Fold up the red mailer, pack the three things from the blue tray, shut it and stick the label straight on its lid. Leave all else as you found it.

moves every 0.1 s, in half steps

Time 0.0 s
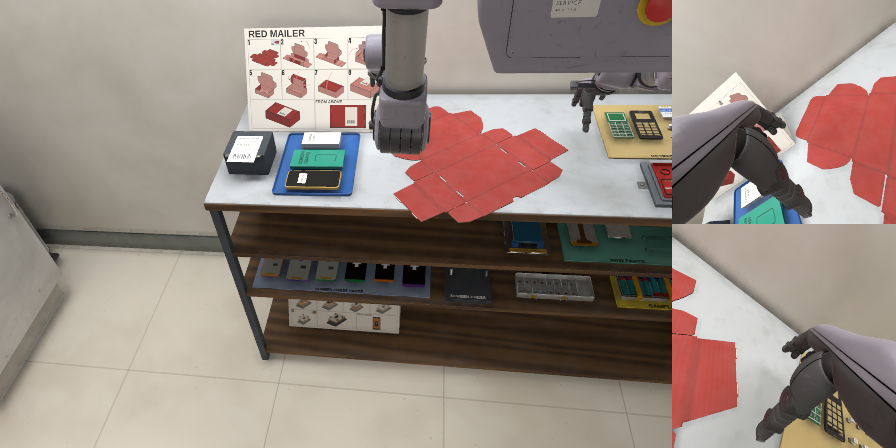C545 R649722560500600500515500599096t515488623i526605624m505606625r484606622l460602603e647628469 L522697554500600500485500401096t515512623i526395624m505394625r484394622l460398603e519642450

hold
hold
R499498502502500501500
R499494504504498499500
R498492506506496500500
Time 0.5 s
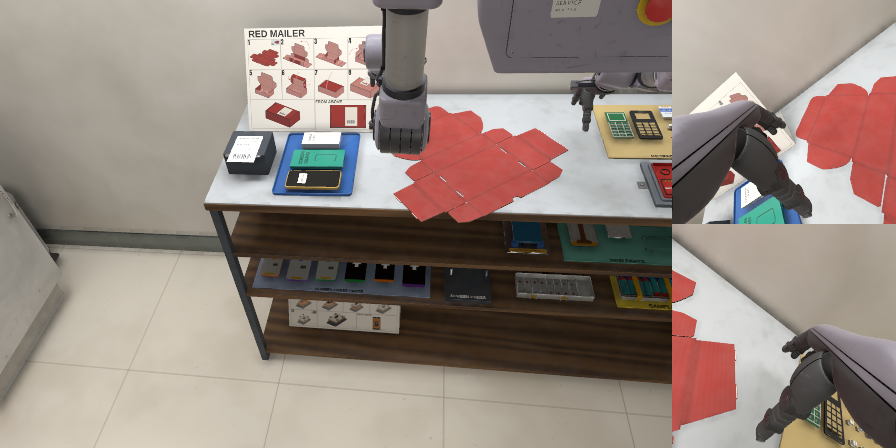C545 R648721560500600502514498599096t515488623i526605624m505606625r484606622l460602603e647628469 L522697554500600500485500401096t515512623i526395624m505394625r484394622l460398603e519642450

R498488508511494499500
R497484510513494499500
R499480510515494498500
R503476511518494496500
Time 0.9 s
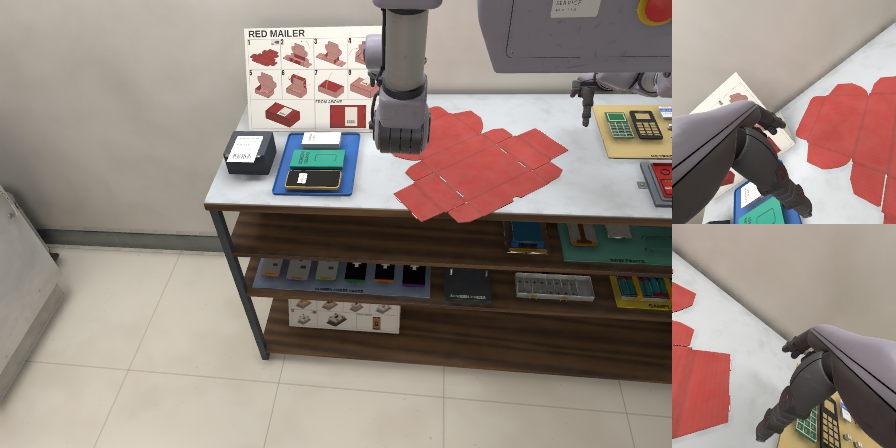C545 R648718563501599512509488599096t515488623i526605624m505606625r484606622l460602603e647630465 L522697554500600500485500401096t515512623i526395624m505394625r484394622l460398603e519642450

R508472508520494493500
R514470508521496491500
R521466506522498489500
R529462499522500487500
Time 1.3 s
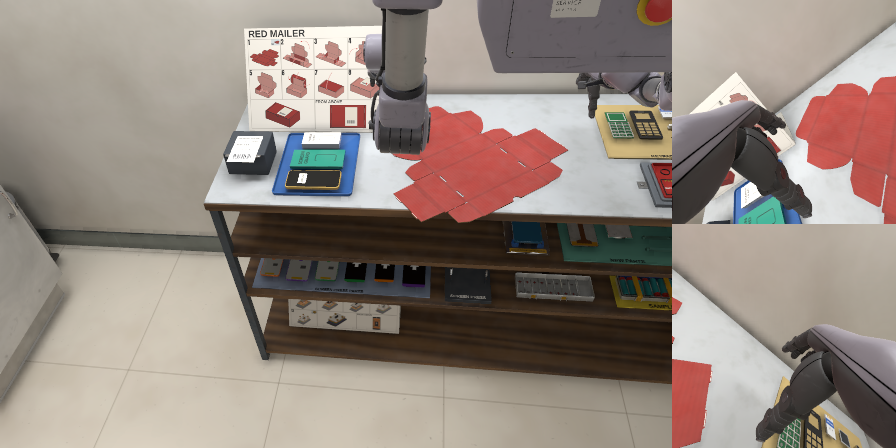C545 R652711565507596527505473596096t515488623i526605624m505606625r484606622l460602603e646633459 L522697554500600500485500401096t515512623i526395624m505394625r484394622l460398603e519642450

R537462493521504485500e493518457
R545464485519508482500e489518456
R554466477517512482500e490518454
R564464469513514481500e494518451
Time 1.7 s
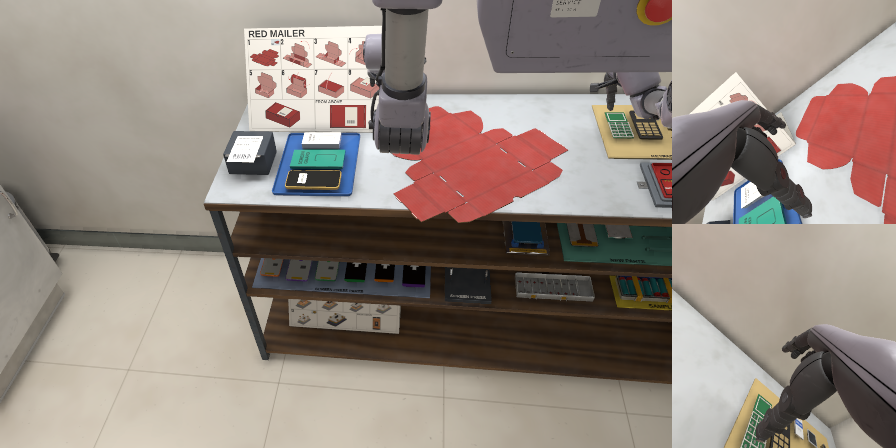C545 R663703562521590538507460591096t515488623i526605624m505606625r484606622l460602603e645637450 L522697554500600500485500401096t515512623i526395624m505394625r484394622l460398603e519641450

R576464464509518482500
R585462460507524483500
R586464457502528484500
R584466456497530487500
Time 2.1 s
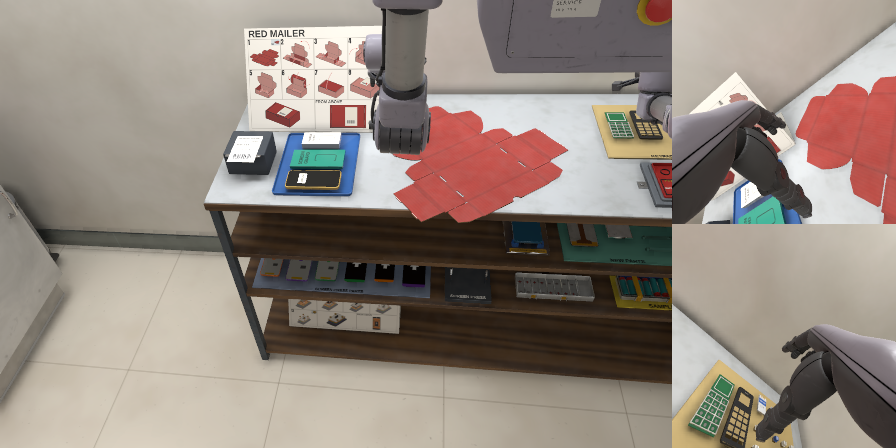C545 R681695553537586536518455588096t515488623i526605624m505606625r484606622l460602603e644639441 L522697554500600500485500401096t515512623i526395624m505394625r484394622l460398603e519642450

R578470456494528492500
R566480455488524497500
R548490453482520499500
R531500452478514505500
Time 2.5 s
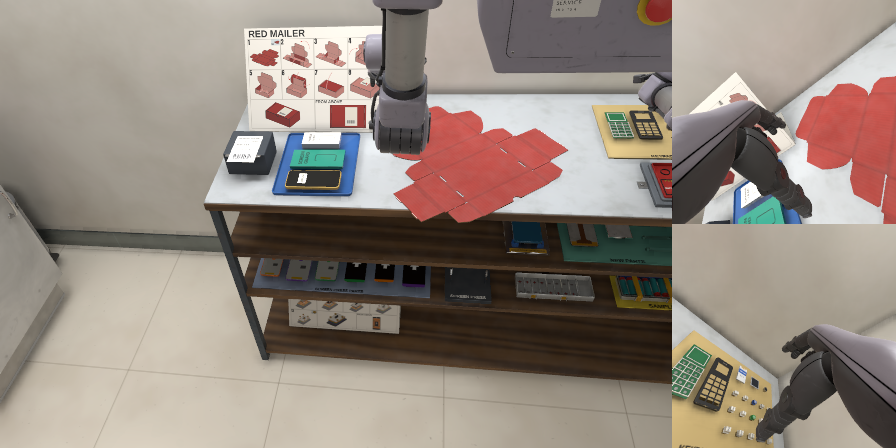C545 R694692543542588521531464588096t515488623i526605624m505606625r484606622l460602603e645640436 L522697554500600500485500401096t515512623i526395624m505394625r484394622l460398603e519642450

R512508456475506510500
R497514458474498514500
R477518463473490518500
R463518467474484520500
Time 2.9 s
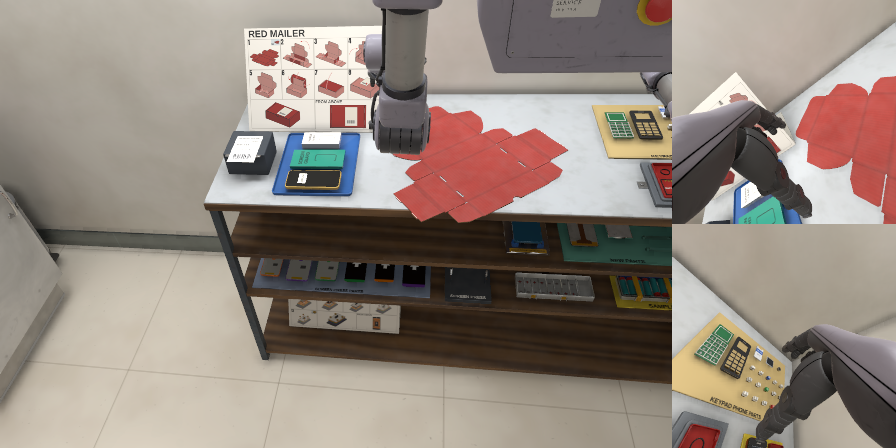C545 R691696534532595505531484594096t515488623i526605624m505606625r484606622l460602603e644641433 L522697554500600500485500401096t515512623i526395624m505394625r484394622l460398603e519642450

R453514475476478521500
R445510481480472522500
R437502487484468523500
R432496490490466522500
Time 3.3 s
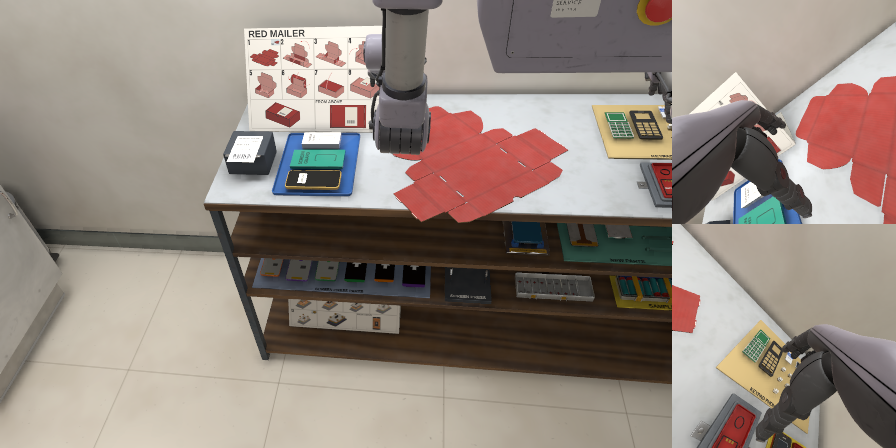C545 R679697530517599497511501599096t515488623i526605624m505606625r484606622l460602603e643641431 L522697554500600500485500401096t515512623i526395624m505394625r484394622l460398603e519642450

R433490495493464519500
R437488496495464517500
R443484497500466516500
R449484497501470513500
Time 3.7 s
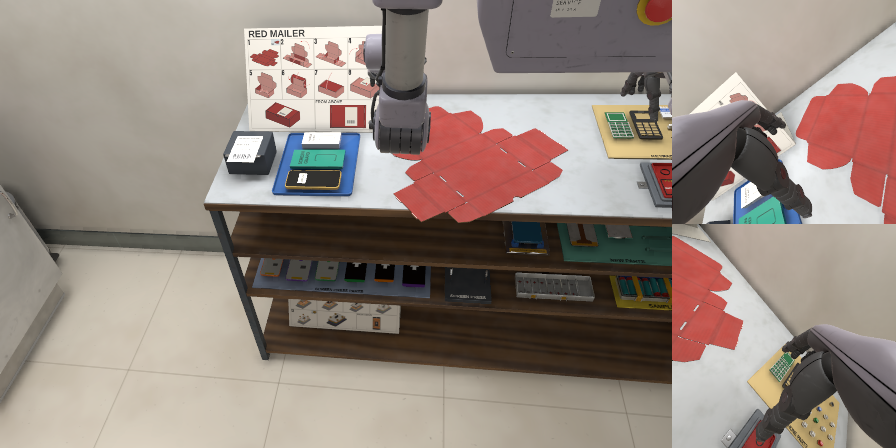C545 R665694528506600498485503599096t515488623i526605624m505606625r484606622l460602603e643641430 L522697554500600500485500401096t515512623i526395624m505394625r484394622l460398603e519642450

R455486496501474511500
R463488499502480509500
R475488500502484507500
R485492500501490504500
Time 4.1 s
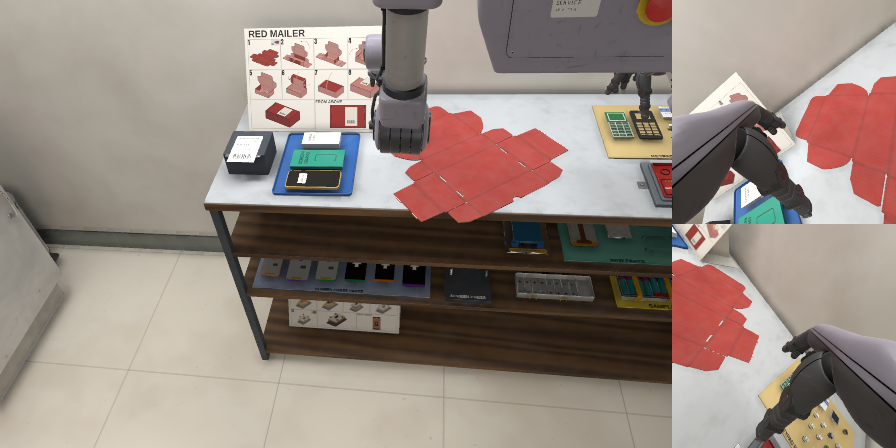C545 R658692528501600500471500596096t515488623i526605624m505606625r484606622l460602603e642641429 L522697554500600500485500401096t515512623i526395624m505394625r484394622l460398603e519642450

R494496500
hold
hold
hold
L503488459502514499500
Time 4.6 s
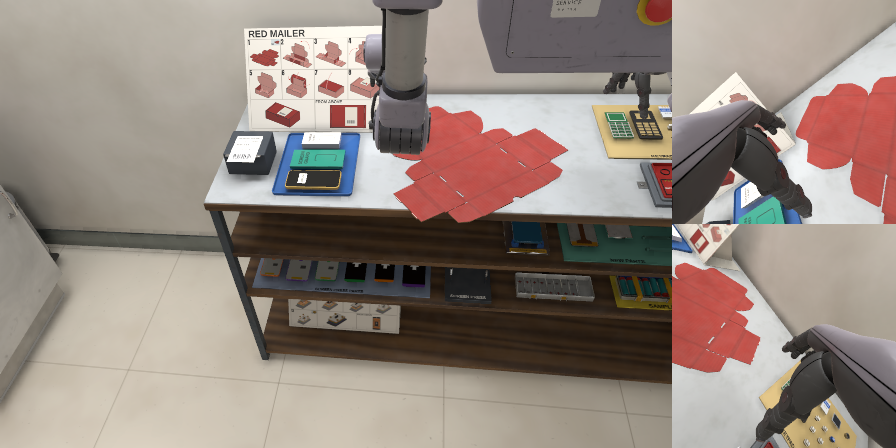C545 R657692528500600500471500596096t515488623i526605624m505606625r484606622l460602603e642641429 L522697554500600500485500401096t515512623i526395624m505394625r484394622l460398603e519642450

L503476418502528499500
L503472395503534497500
L506470398505534497500
L508472399505536497500
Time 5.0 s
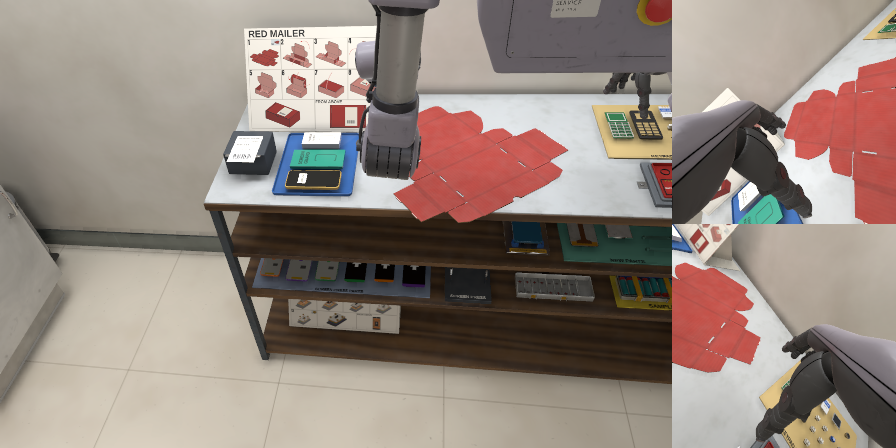C545 R657692528500600500471500596096t515488623i526605624m505606625r484606622l460602603e643641429 L523691536501600503464503407096t515512623i526395624m505394625r484394622l460398603e512641432

L510476399503534497500
L512478400503534497500
L518482401503534497500
L523486398503534497500
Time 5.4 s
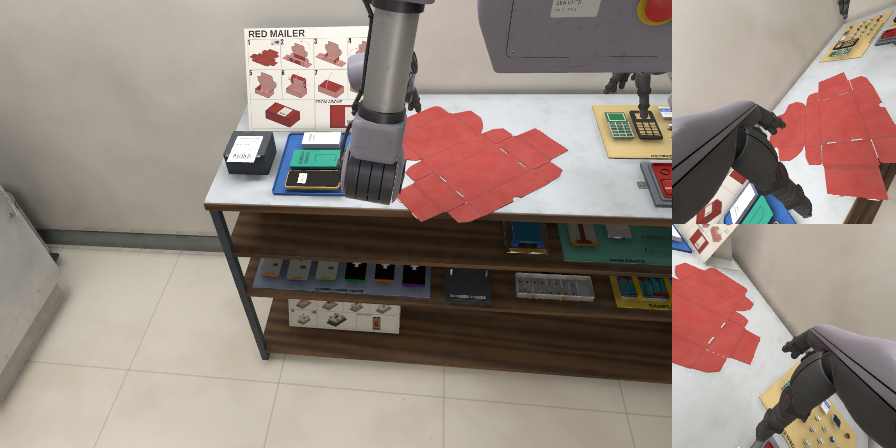C545 R657692528500600500471500596096t515488623i526605624m505606625r484606622l460602603e643641429 L526686515504600506443507418096t515512623i526395624m505394625r484394622l460398603e504636413

L525490399501534496500
L527492398501534496500
L527492406503532497500
L518496441501520496500
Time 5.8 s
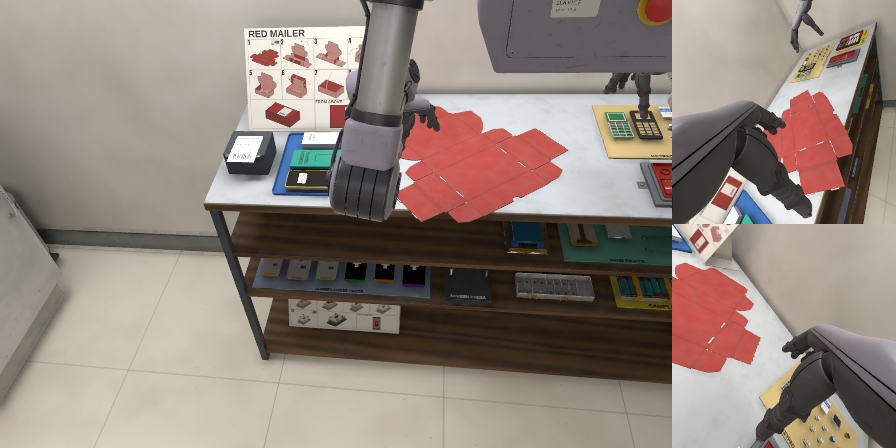C545 R657692528500600500471500596096t515488623i526605624m505606625r484606622l460602603e643641429 L531684495507600507425510434096t515512623i526395624m505394625r484394622l460398603e501628398

hold
hold
hold
L500500500500500500500 B501501501
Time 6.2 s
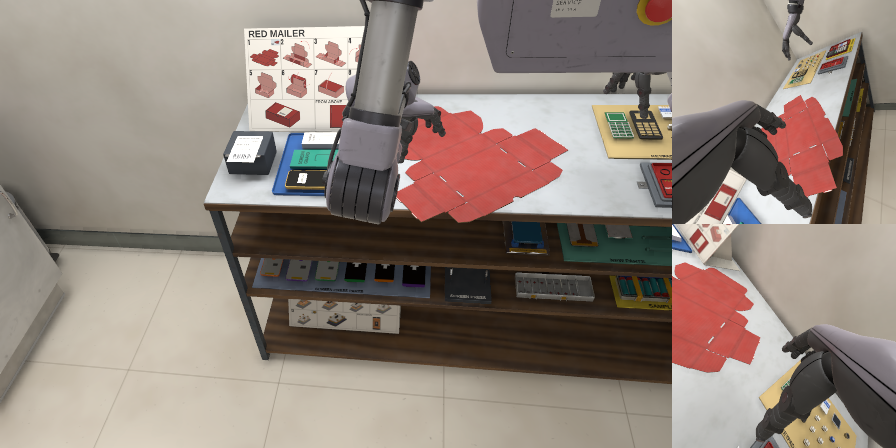C545 R657692528500600500471500596096t515488623i526605624m505606625r484606622l460602603e642641429 L532684492508599506423510437096t515512623i526395624m505394625r484394622l460398603e500627396

B507506507
B517516518
B529528529
B535535536
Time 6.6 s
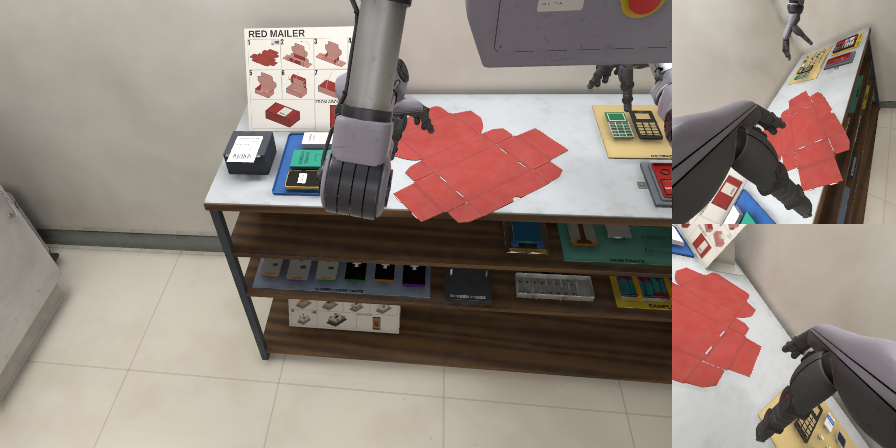C545 R648692538500600500467500594096t515488623i526605624m505606625r484606622l460602603e637641439 L524684497508599507426510433096t515512623i526395624m505394625r484394622l460398603e497627400

B537536537
B531530532
B521519521
B508508509
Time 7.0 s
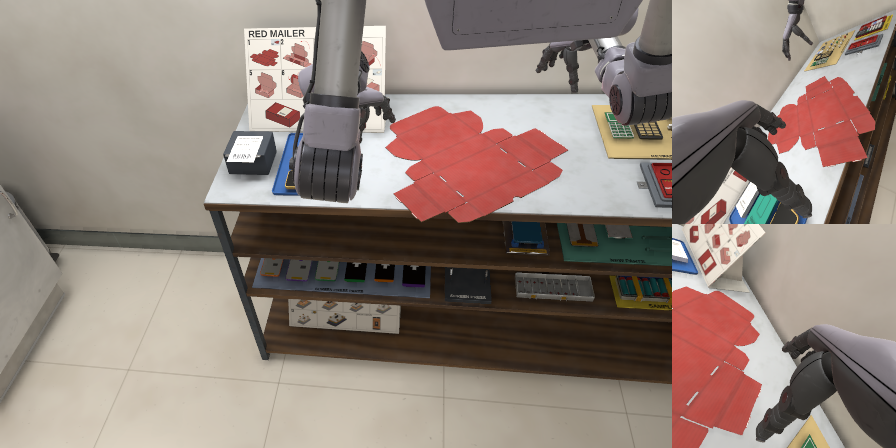C545 R625692560500600500458500591096t515488623i526605624m505606625r484606622l460602603e624641460 L506684507507599508433511427096t515512623i526395624m505394625r484394622l460398603e488627407

hold
hold
hold
hold
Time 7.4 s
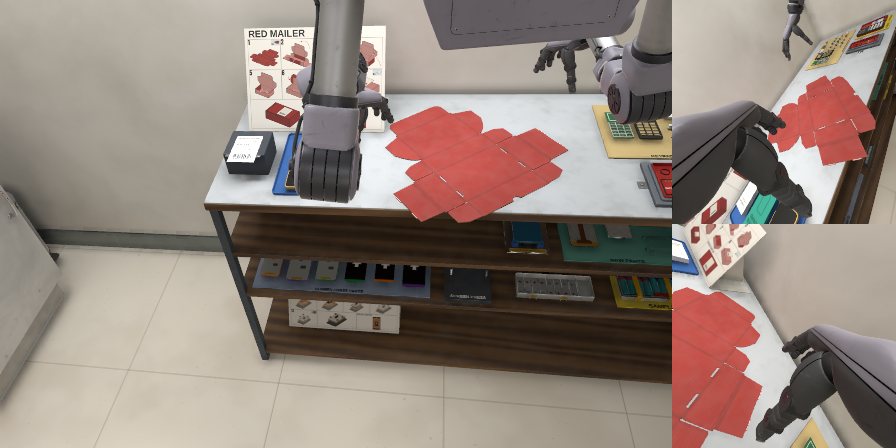C545 R625692560501600500458500591096t515488623i526605624m505606625r484606622l460602603e624641459 L506684506507599508433510427096t515512623i526395624m505394625r484394622l460398603e488627407

hold
R500502500 L500502500
R500510500e500510500 L500510500e500510500
R500524500e500524500 L500524500e500524500
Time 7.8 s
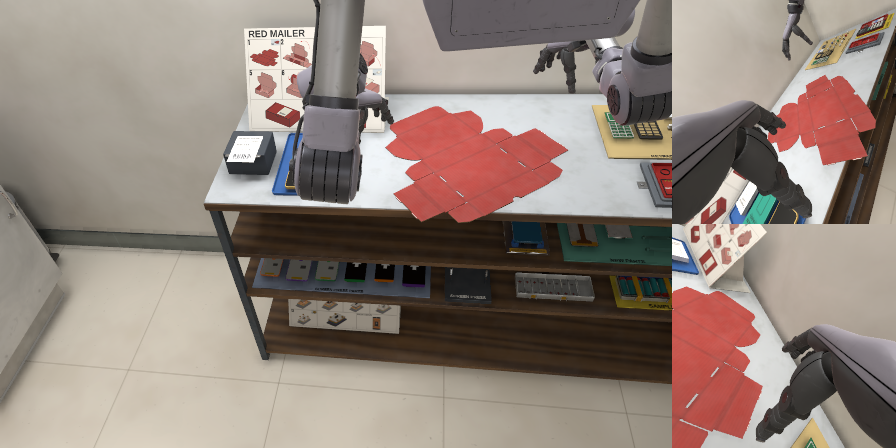C545 R625693560501600500458500591096t515488623i526605624m505606625r484606622l460602603e624642459 L506685506507599508433510427096t515512623i526395624m505394625r484394622l460398603e488627407

R500538500e500538500 L500538500e500538500
R500550500e500544500 L500550500e502544501
R500552500e498544499 L500552500e502544501
R500550500e498544499 L500550500e502544501
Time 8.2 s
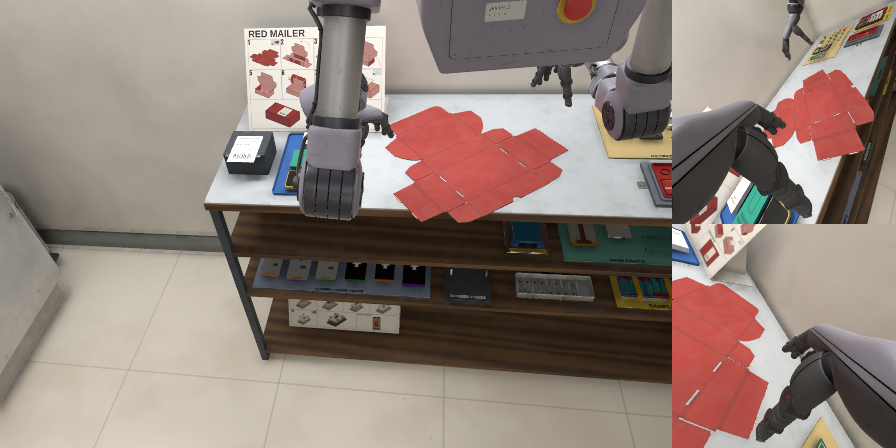C545 R625704560500600500458500591096t515488623i526605624m505606625r484606622l460602603e624650460 L506696506507599508433510427096t515512623i526395624m505394625r484394622l460398603e488636407

R500542500e500544500 L500542500e500544500
R500540500e500542500 L500540500e500542500
R500542500e500542500 L500542500e500542500
R500542500e500542500 L500542500e500542500
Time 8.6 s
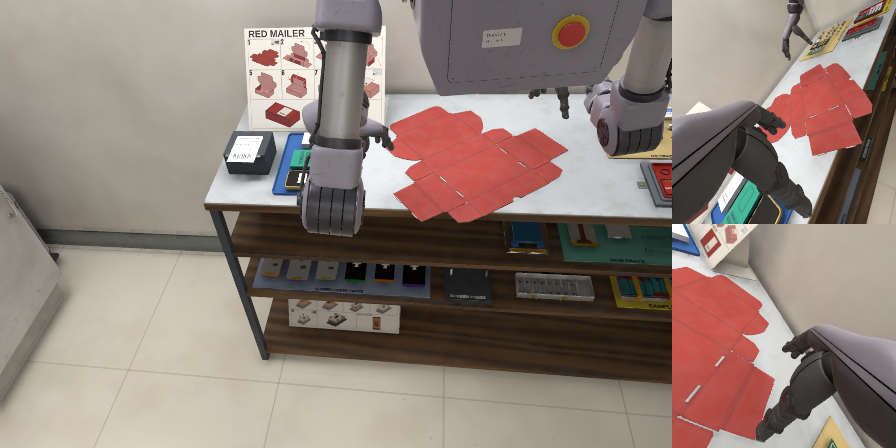C545 R625713560500600500458500591096t515488623i526605624m505606625r484606622l460602603e624659460 L506705506507599508433510427096t515512623i526395624m505394625r484394622l460398603e488645407

R500540500e500542500 L500540500e500542500
R500532500e500542500 L500532500e498540499
R500520500e502532501 L500520500e496532499
hold
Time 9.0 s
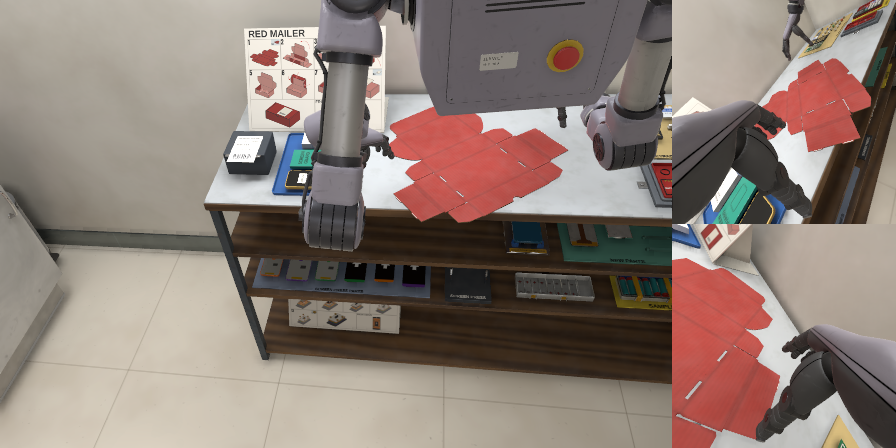C545 R625718560500600500458500591096t515488623i526605624m505606625r484606622l460602603e624668459 L506711506507599508433511427096t515512623i526395624m505394625r484394622l460398603e488653407

hold
L500500500
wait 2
Rt500499500i500502500
Rt500493497i501509495m500505497r500502499
Rt500484492i502518490m500513493r499510495l499505497
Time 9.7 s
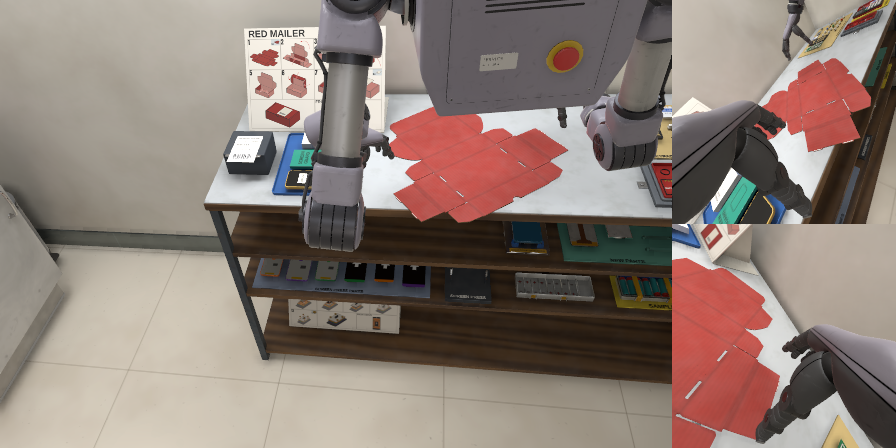C545 R625718560500600500458500591096t515486622i526607624m505607625r484607622l460602603e624668459 L506710506507599508433510427096t515512623i526395624m505394625r484394622l460398603e488653407

Rt500479487i503523484m500521486r498515490l497511492
Rt500483488i502520483m500520484r498521484l496518485
Rt500489491r498515488l496517483
Rm500507493r499508493
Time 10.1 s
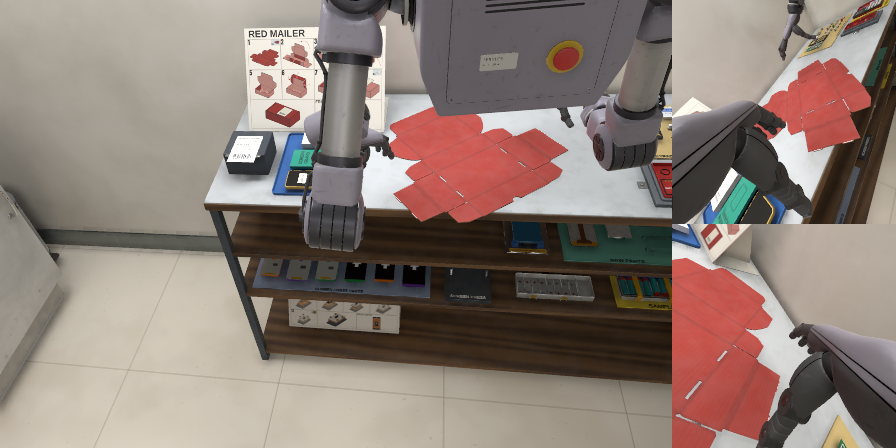C545 R625718560500600500458500591096t515464609i529630607m505630608r482628607l457619590e624668459 L506710506507599508433510427096t515512623i526395624m505394625r484394622l460398603e488653407

Rr499505495
Ri500501499l499503495
R499520502t500501501i500496504m500496504r501495504l501496505
R501558504t500503502i499495505m500495505r501495505
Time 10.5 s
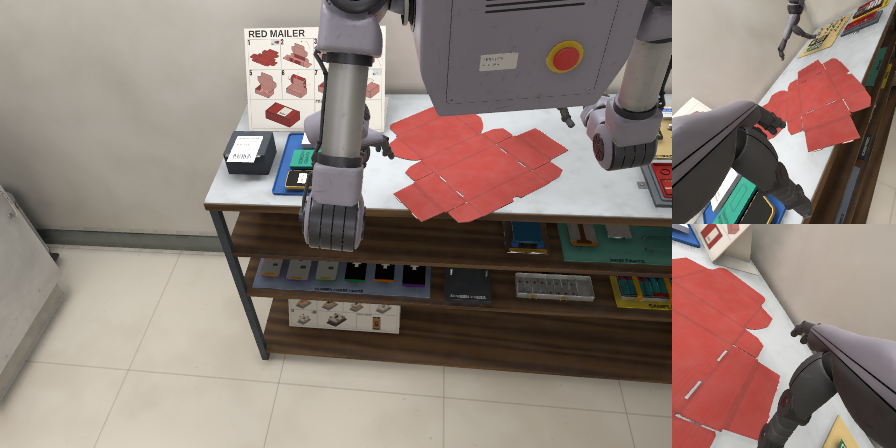C545 R625720560501600500458501591096t515463607i529631605m505632606r481631603l456622586e624668460 L506711506507599508433510427096t515512623i526395624m505394625r484394622l460398603e488653407

R501586504i499495505m500495505
R501594504t500504502i499495504m500495504r500497503
R499584504t500500499i500499501m500499500
R499566502t500507505i500495503m500497501
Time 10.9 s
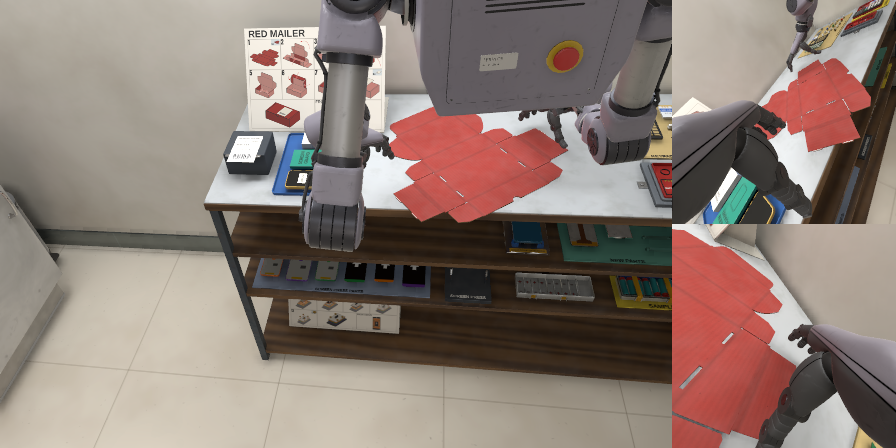C545 R625738561500600499458501591096t515466609i528625611m505626612r482625609l456619589e623668464 L506711506507599508433510427096t515512623i526395624m505394625r484394622l460398603e488653407

R500548500t500501501i500499501m500499501
R500536500t500503502i500498501m500500501
R500524500t500500499i500501500m500500502
Rm500499501
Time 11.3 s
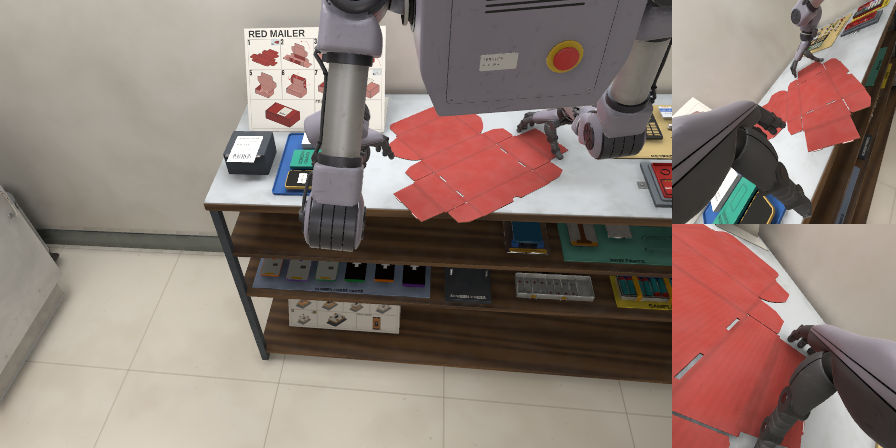C545 R625746561500600500458500591096t515469611i528623612m505626612r482625609l456619590e622667467 L506710506507599508433510427096t515512623i526395624m505394625r484394622l460398603e488653407

hold
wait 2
Rt500500502i500497502m500498502r500498502l500498502
Rt500505505i499493505m500495504r501494504l501495505
Rt500509507i499490507m500491507r501491506l502492507
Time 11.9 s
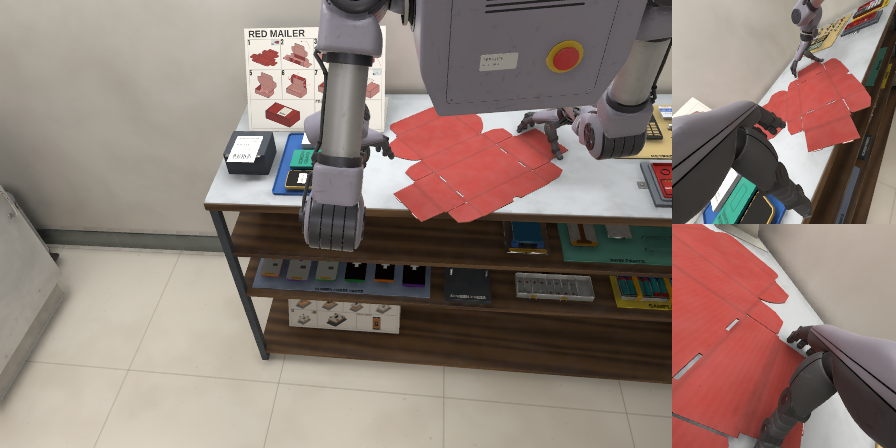C545 R625746561500600501458499591096t515470613i528621615m505625614r482621612l457616593e622667467 L506711506507599508433510427096t515512623i526395624m505394625r484394622l460398603e488653407

Rt500513507i499488507m500488508r501490507l502491508
Ri499492505m500486509r501490507l501495504
Rt500504503i499493504m500490506r500496503l501495503
Rt500495498i500498501r500500499l501496503
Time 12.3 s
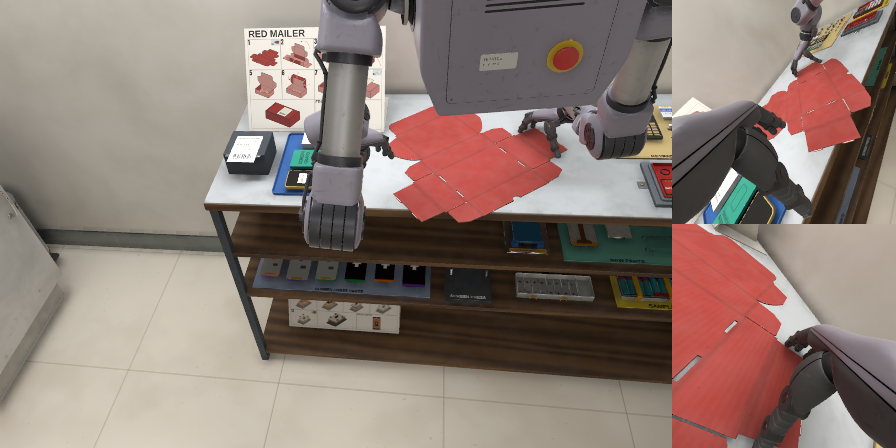C545 R625745562500600502457498590096t515474616i527615620m505621619r483614618l459607600e622667467 L506711507507599508433510427096t515512623i526395624m505394625r484394622l460398603e488653407

Rm500489504
R503514490t500502501i500495502m500493502r500498501l500499501
Rt500505502i499493503m500492502r500500501
R504514486494504498500t500505503i499493503l500498501
R510514472494514500500m500491503r500498501
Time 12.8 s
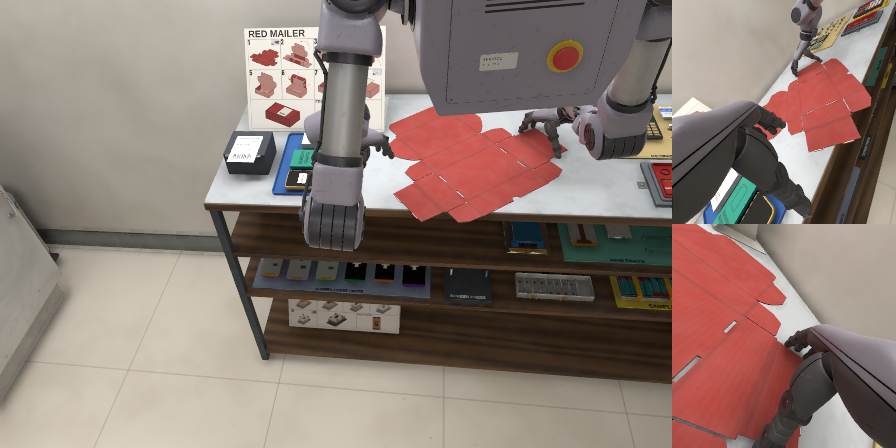C545 R625745562500600502459498591096t514474617i527614620m505619619r483614618l460603603e622667466 L506711507507599508433511427096t515512623i526395624m505394625r484394622l460398603e488653407

R516514455494524500500i499492503r500496501
R518514441496530499500
R514516438496530499500t503502501
R508516440496532501500
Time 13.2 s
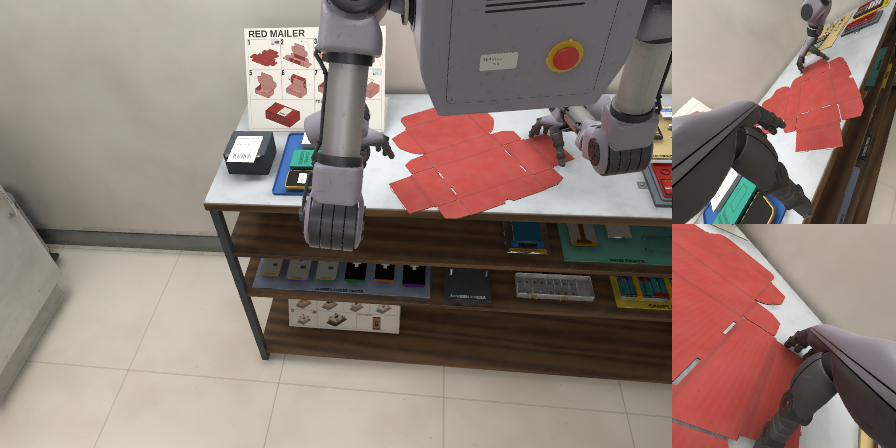C545 R628745553500600502477498597096t513474617i527613620m505619619r483613618l460603603e621668456 L506710507507599508433510427096t515512623i526395624m505394625r484394622l460398603e488653407

R501516442496532501500m500494502r500499500
R495516443494532500500
R488516443494532500500
R481514445496532501500
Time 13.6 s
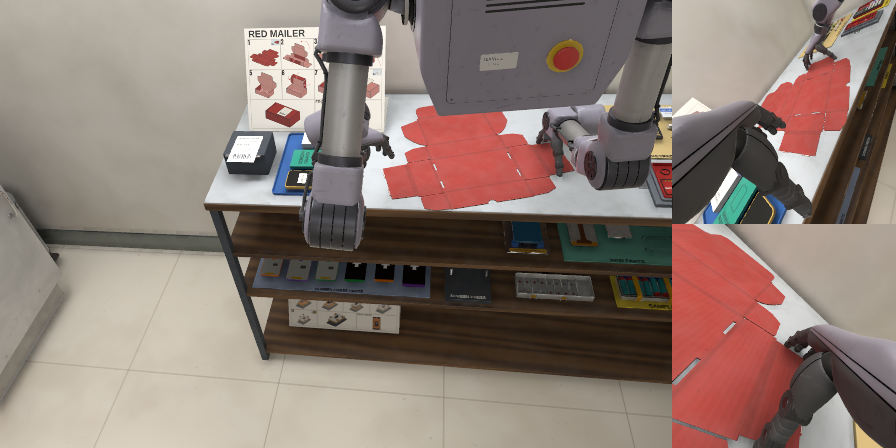C545 R627745544500600502499498600096t514474617i527613620m505619619r483613618l460603603e616668446 L506710507507599508433511427096t515512623i526395624m505394625r484394622l460398603e488653407

R477514446496532501500
R470516449494532500500
R467516454494530500500
R476516467496520501500
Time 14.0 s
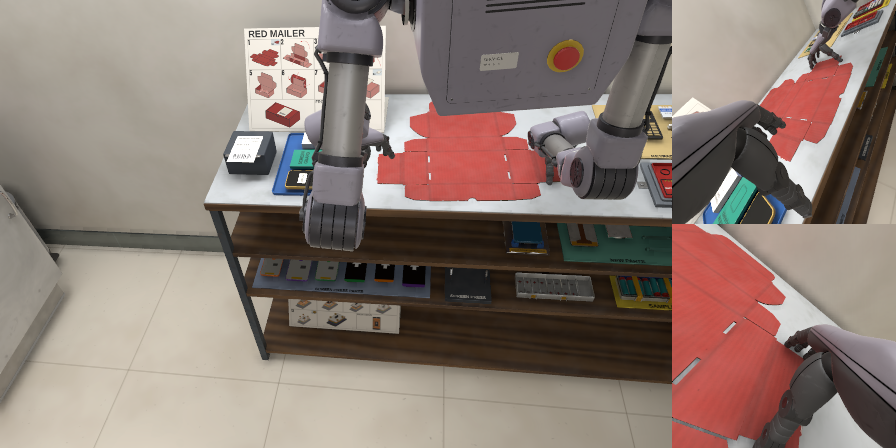C545 R622745537500600502519498598096t514474617i527614620m505620619r483613618l460603603e607667439 L507711507507599508433511427096t515512623i526395624m505394625r484394622l460398603e488653407

R487516478t503502501i499494502m500494502r499500500
Rt501501501i500498501m500498501
Rt500499500i500501500m500501500
Rt500499499m500501499r500501500l500501499
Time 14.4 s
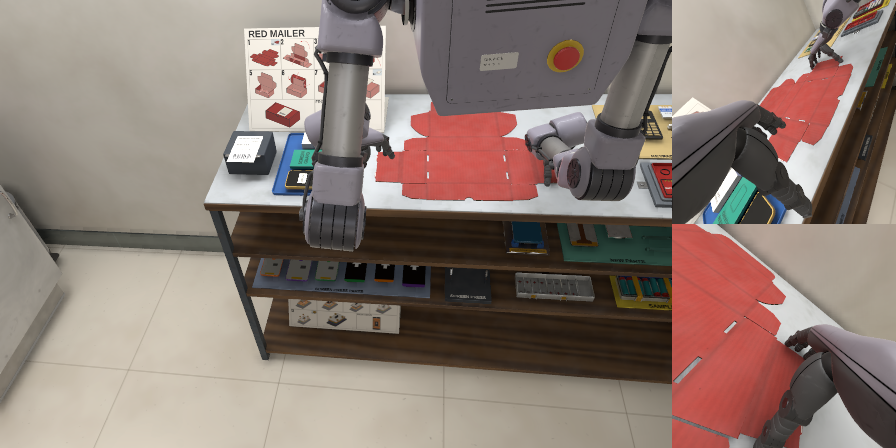C545 R622745536501600501521499598096t513476618i527616619m505621618r483614617l460603603e605667438 L507711507507599508433511427096t515512623i526395624m505394625r484394622l460398603e488653407

Rt500497498i500499500m500501499r500501499l500502499
R497514489t501497497i500499500m500501499
Rt501497496i500501498m500503498r500502498l499503498
Rt502493493i501506494m500507494r499508494l498507494
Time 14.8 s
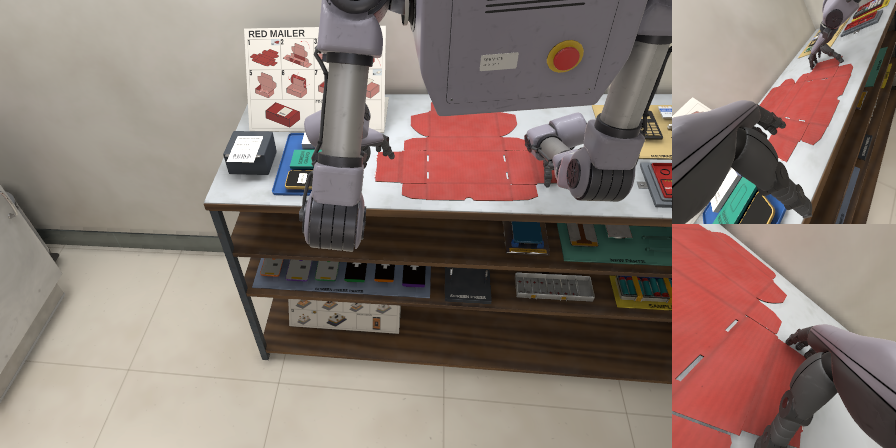C545 R622745536500600500521500598096t513477617i527619617m505624616r483617615l459606601e605667438 L506711506507599508433510427096t515512623i526395624m505394625r484394622l460398603e488653407

Rt503490491i501508491m500505493r499507494l498507494
Rt503489491i501508492m500502496r499508493l498511491
Rt503487491i500503497m500499500r500504497l498509492
Rt504486492i500500502m500498502
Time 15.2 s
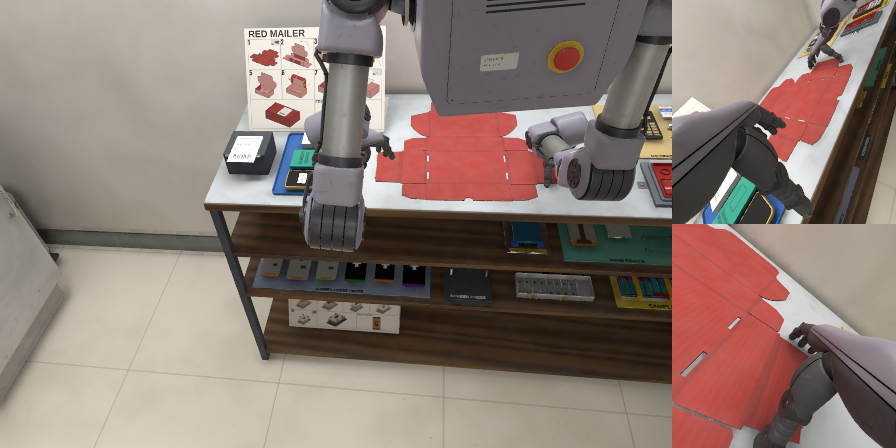C545 R621746535499600498520502598096t515474617i528626609m505627611r482626608l457618590e605667438 L506711506507599508433511427096t515512623i526395624m505394625r484394622l460398603e488653407

Rt504490492i500498503r500500501
Rr500499501
R501500496t498496497
R501476498t497495496m500496502
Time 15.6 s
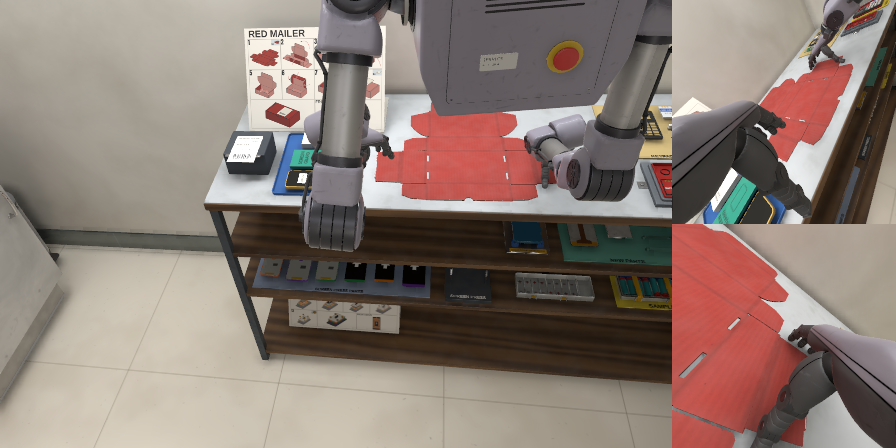C545 R621746535500600500521500598096t518469611i528625612m505627612r482625609l457618591e605667438 L506710506507599508433510427096t515512623i526395624m505394625r484394622l460398603e488653407

R501450496500500500500t497495496
R497444495500492500500t498498499m500499501
R496452493502482501500t499500500m500501500
R494462490502474501500t500502501
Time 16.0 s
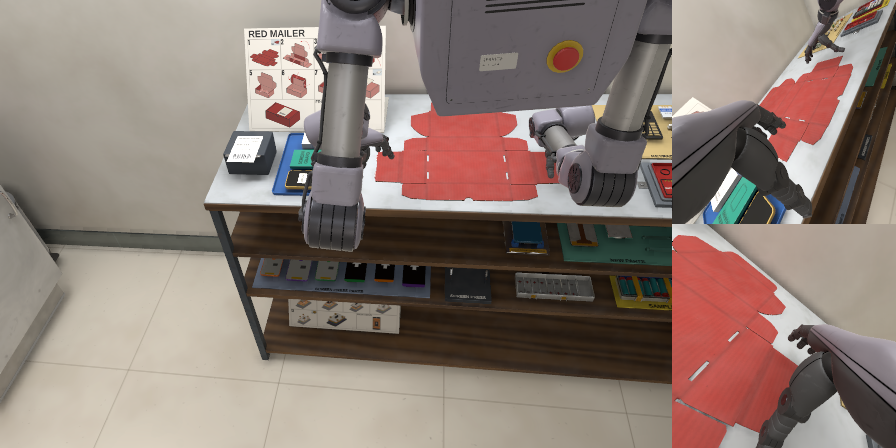C545 R620735534500600501512499599096t515466609i528625612m505625613r482625609l457618590e604666433 L506710506507599508433510427096t515512623i526395624m505394625r484394622l460398603e488653407

R493468488502468501500t500503502
R490470489503464503500
R489470487503462503500
R491470487503462503500
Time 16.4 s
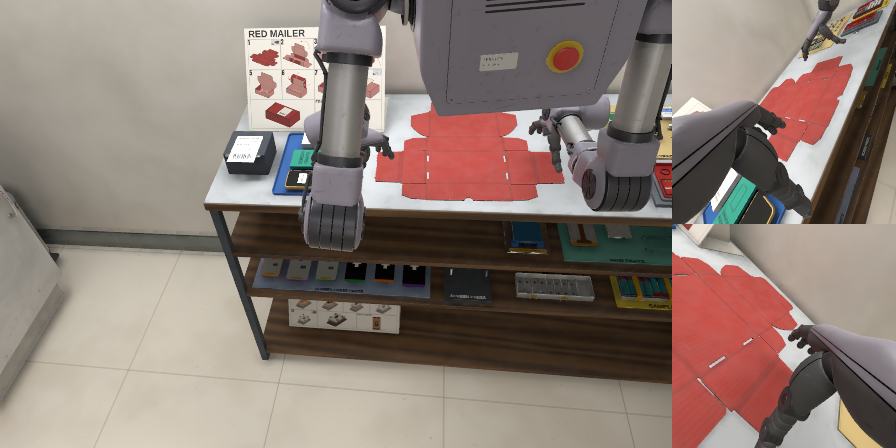C545 R618728531499600503486497599096t515468611i528625612m505626613r482625609l457618590e609665429 L506710506507599508433510427096t515512623i526395624m505394625r484394622l460398603e488653407

R489472487503462503500
R489472487504464501500
R489472487504462501500
R489472487501464502500
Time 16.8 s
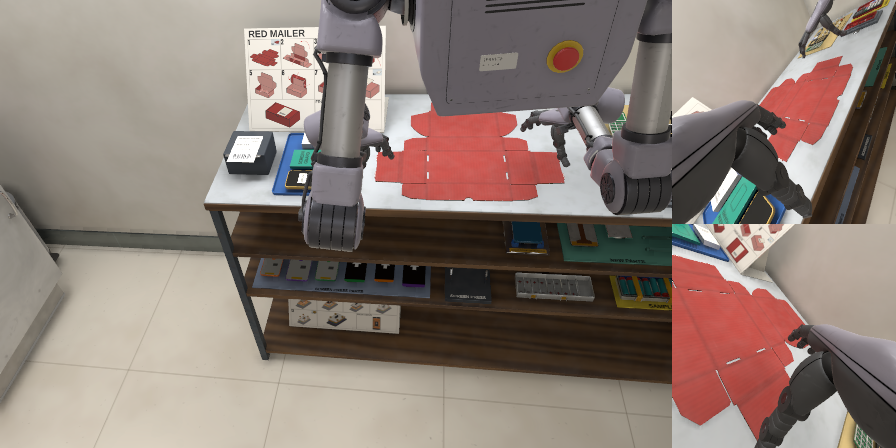C545 R616722529497600505460494591096t515468611i528625612m505626613r482625609l457618590e616664426 L506711506507599508433510427096t515512623i526395624m505394625r484394622l460398603e488653407

R491472487501464502500
R491472487501462502500
R491472487503462503500
R491472487503464503500
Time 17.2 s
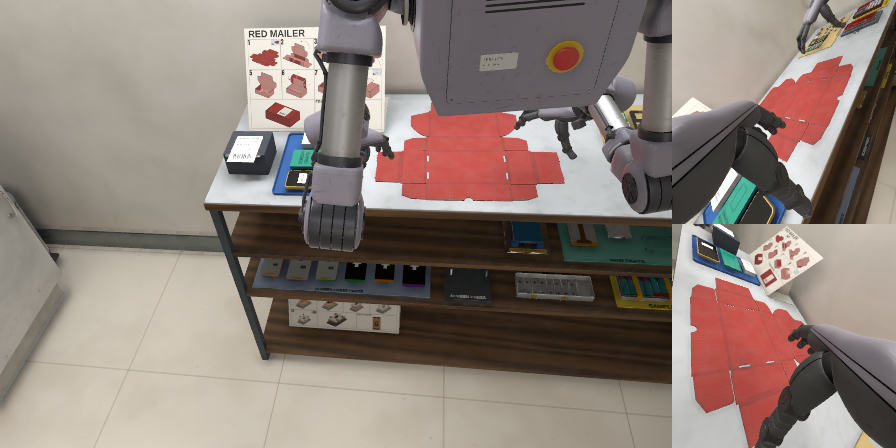C545 R614716526494600506436492577096t515468611i528625612m505626613r482625609l457618590e625664426 L506711506507599508433510427096t515512623i526395624m505394625r484394622l460398603e488653407

R491472485501464502500
R491472487501464502500
R490472489503466503500
R494484492502480501500
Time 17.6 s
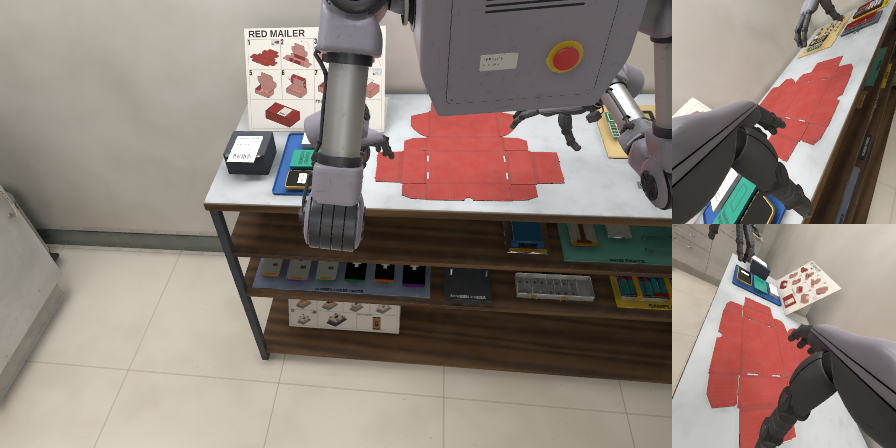C545 R612710523492599506420489558096t515468611i528625612m505626613r482625609l457618590e633663428 L506711506507599508433510427096t515512623i526395624m505394625r484394622l460398603e488653407

R499496498500492500500
hold
hold
R500500500
hold
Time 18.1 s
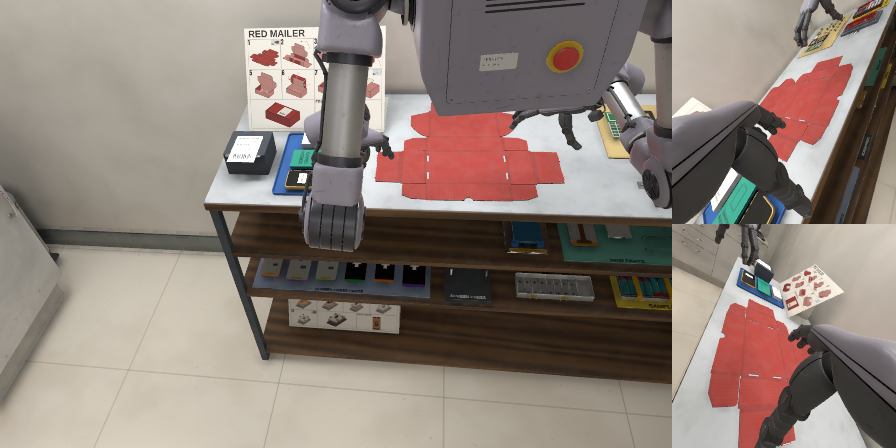C545 R612710523492599506419490557096t515468611i528625612m505626613r482625609l457618590e634663428 L506711506507599508433510427096t515512623i526395624m505394625r484394622l460398603e488653407

Ri500499501
Rt500504504i499495505m500497502r500499501l500501499
Rt500510508i499490509m500491507r501494505l500498502
Rt500516510i498480511m500490508r501492507l502493507
Rt500514507i498486507m500488508r501489508l502489509
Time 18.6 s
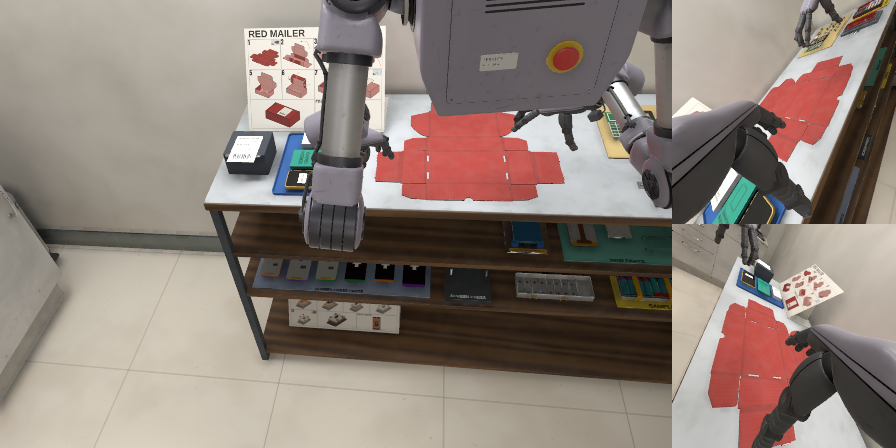C545 R612710523492599506419490557096t515478618i527615620m505618619r482620613l457616593e634663428 L506711506507599508433510427096t515512623i526395624m505394625r484394622l460398603e488653407

Rt500510504i499491504m500488506r501486508l503487510
Rt500505502r501491505
Rr501494503
Rm500499501
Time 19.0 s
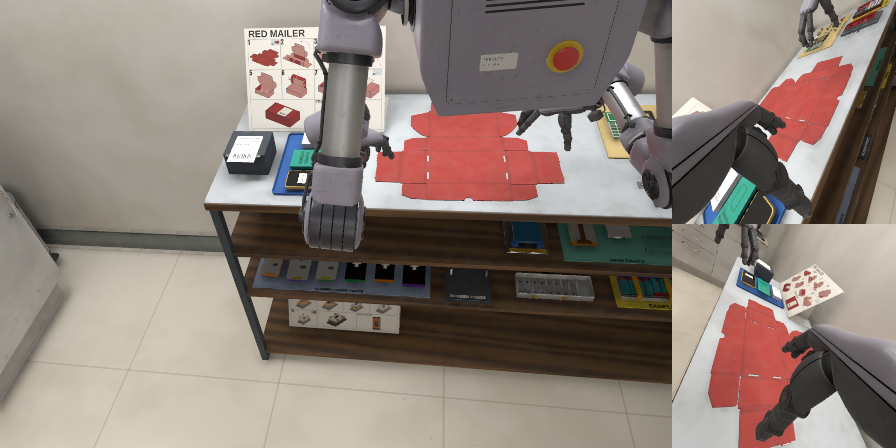C545 R612710523492599506419490557096t515488623i526606624m505607625r484608621l460603603e634663428 L506711506507599508433510427096t515512623i526395624m505394625r484394622l460398603e488653407

Lm500501500
Lm500515500r501508501l500501501
Lm500547485r503538496l504520506
Li500501500m500555465r505562470l511551497
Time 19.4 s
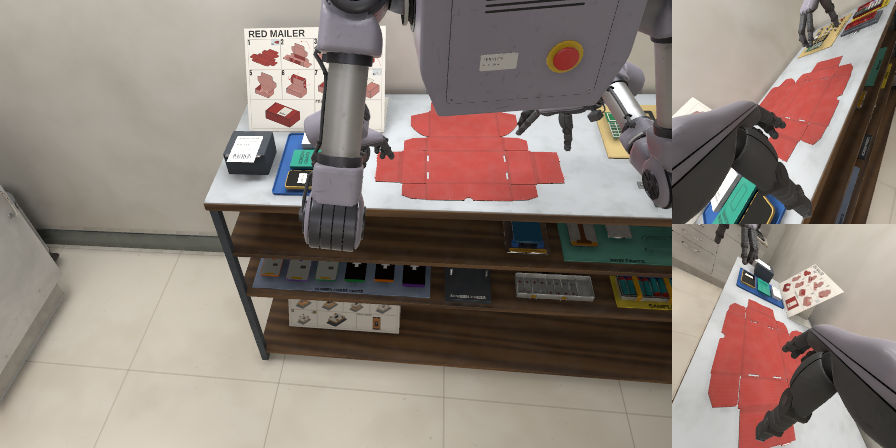C545 R612710523492599506419490557096t515488623i526606624m505607625r484607621l460603603e634663428 L506711506507599508433510427092t515512623i526395624m505415623r485408623l462404606e488653407

Lm500541453r504552450l512561470
Lm500517465r501526455l507539452
Lr500505474l502513464
Lm500501495r500500491
